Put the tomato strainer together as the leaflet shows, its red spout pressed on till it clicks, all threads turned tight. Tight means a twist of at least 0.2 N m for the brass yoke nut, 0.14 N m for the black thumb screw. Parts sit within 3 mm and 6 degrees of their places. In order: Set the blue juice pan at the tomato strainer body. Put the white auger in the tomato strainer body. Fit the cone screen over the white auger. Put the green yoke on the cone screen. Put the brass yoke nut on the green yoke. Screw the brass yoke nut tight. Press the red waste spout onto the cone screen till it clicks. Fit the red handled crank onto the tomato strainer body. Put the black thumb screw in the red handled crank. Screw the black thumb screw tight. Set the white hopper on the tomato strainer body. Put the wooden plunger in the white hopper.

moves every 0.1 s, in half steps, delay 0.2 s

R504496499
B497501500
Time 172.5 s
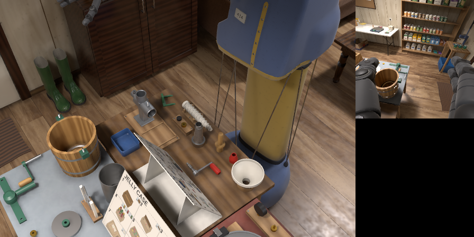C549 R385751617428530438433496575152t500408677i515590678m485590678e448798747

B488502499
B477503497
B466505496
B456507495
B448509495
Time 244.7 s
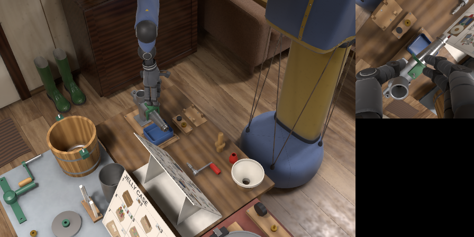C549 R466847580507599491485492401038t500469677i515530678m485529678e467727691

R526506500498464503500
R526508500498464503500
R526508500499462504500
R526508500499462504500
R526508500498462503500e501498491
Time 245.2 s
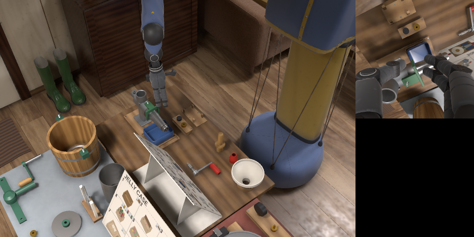C549 R472850580506600493521491403038t500469677i515530678m485529678e467727689

R525510502498462503500e502494489
R525510502499462504500
R523510501501464503500
R523510501499464502500
R524512499499462502500
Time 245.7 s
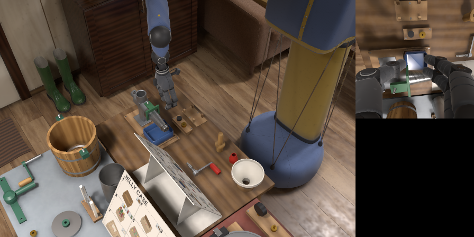C549 R478853580505600494554492416038t500469677i515530678m485529678e468725686

R523510501499462504500
R523510501499462504500e503494485
R522510500501464503500
R523510498501464503500
R522512500499462502500
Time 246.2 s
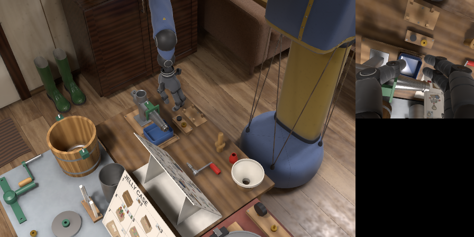C549 R484857580504600495580494441038t500469677i515530678m485529678e469724682

R519512500499462502500
R519512500501462503500e503500481
R520510499499464504500e505492477
R518510498498462503500
R518512498499462502500
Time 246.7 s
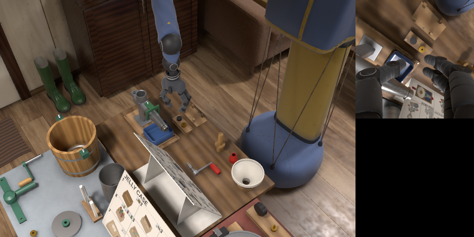C549 R488861580503600496596496473038t500469677i515530678m485529678e469722677

R517512499501462503500
R516512498501464503500
R516510498501464503500
R516512498501462503500
R514514497502462501500e505498477
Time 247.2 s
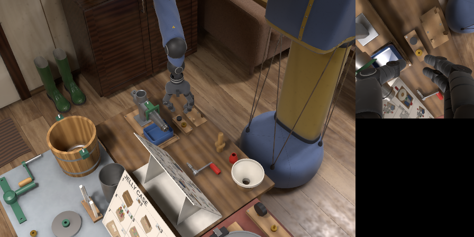C549 R492865580502600497600498508038t500469677i515530678m485529678e470722673

R514514497502462501500e505498477
R512512496499464502500e505498482
R510514499499464502500e504508483
R511514498501462503500e498526496
R509514497501462503500e497534498
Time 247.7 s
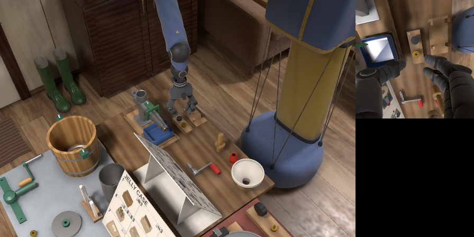C549 R495869579501600498590499543038t500469677i515530678m485529678e472721668

R508514498502464501500
R507512497502466501500
R507510497500474500500
R506504499500484500500
R503500499499492502500
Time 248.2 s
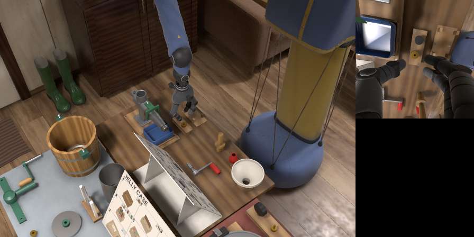C549 R496874579501600500572500569038t500469677i515530678m485529678e472725665

R503498499
R503498499500500500500
hold
hold
R501522498
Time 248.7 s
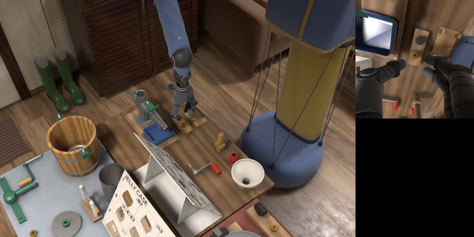C549 R496874579500600500570500572038t500469677i515530678m485529678e472725665

R499548497e497556498
R499562497499500502500e495576504
R500562500e498566499
R502548501e500546493
R504528498
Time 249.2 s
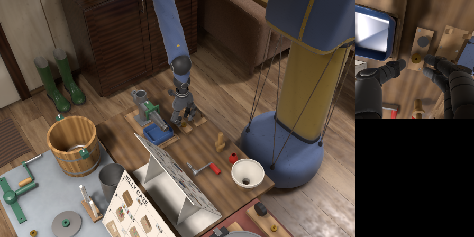C549 R496887578500600500570500572038t500469677i515530678m485529678e472738664

R506516502
R503502499
hold
hold
Rt500505500i500495500m500496500
Ri500494500
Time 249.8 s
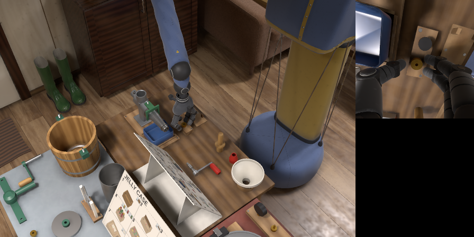C549 R496891578500600499570501572038t500469677i515530678m485529678e472741663

Rt500505500i500494500m500495500
Rt500505500i500494500m500495500
Rt500505500i500494500m500496500
Rt500505500i500494500m500495500
Rt500505500i500494499m500495500
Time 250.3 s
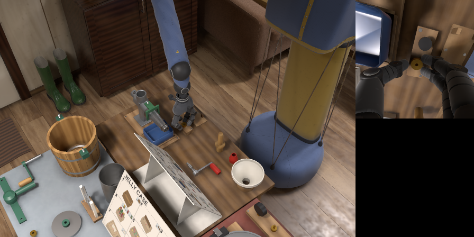C549 R496891578500600499570501572022t500477677i515521679m485523678e472741663

Rt500501500i500499499
Rm500495500
Rt500507498i500495498m500497499
Rt500518493i500486496m500490496
Rt500524489i500482493m500485493
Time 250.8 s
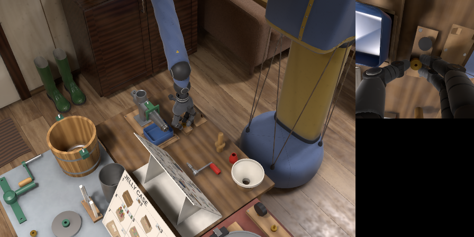C549 R496891578500600499570501572017t500479677i515519678m485518678e472741663

R503494499t500521490i500482493
R502474501m500484494
R497448501i500482493
R481424500
R464408500e497440519
